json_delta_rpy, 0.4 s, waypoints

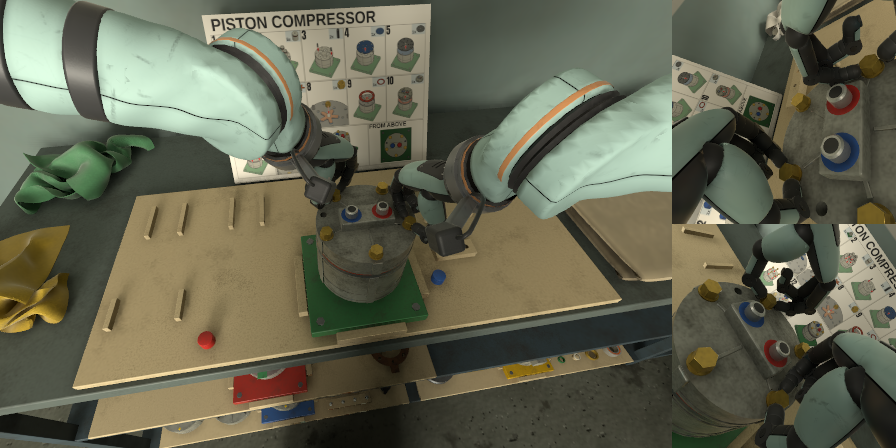R 445 -98 161, 0 -1 -100, 91 42 -1, 6, tips 15 25 90, 15 50 92, 6 36 62. L 494 -4 160, -1 0 -100, -78 62 1, 5, tips 14 -27 91, 15 -52 92, 5 -36 62. Base. Head -1 37. Camera 205 -2 460, 63 -1 -78, -2 -100 0

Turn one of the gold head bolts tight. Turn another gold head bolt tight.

{"right": {"position": {"x": 2.3, "y": -0.3, "z": 0.1}, "rotation": {"roll": 0.7, "pitch": -0.4, "yaw": 6.7}, "grip": 0.05, "thumb": {"thumb_x": 0.0, "thumb_y": 2.4, "thumb_z": -0.3}, "index": {"index_x": 0.4, "index_y": -3.2, "index_z": -0.7}, "middle": {"middle_x": -0.2, "middle_y": 0.6, "middle_z": 0.0}}, "left": {"position": {"x": 2.0, "y": -0.2, "z": 0.8}, "rotation": {"roll": -0.1, "pitch": -0.5, "yaw": 6.8}, "grip": 0.00, "thumb": {"thumb_x": 1.2, "thumb_y": -7.5, "thumb_z": -3.8}, "index": {"index_x": 1.1, "index_y": 6.6, "index_z": -3.2}, "middle": {"middle_x": 0.0, "middle_y": -0.5, "middle_z": -4.1}}, "base": {"forward": 0.0, "left": -0.2, "turn_left": 0.0}}
